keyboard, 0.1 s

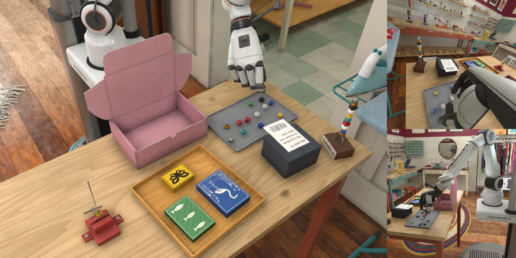R 224 690 939, 35 93 -6, -16 -1 -99, 15, tips 25 40 155, 25 92 156, 9 62 105, -14 57 94, -30 56 84. Base. Camera 782, 0 68 73, 100 0 0

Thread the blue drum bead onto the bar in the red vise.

> d8 f17 w3
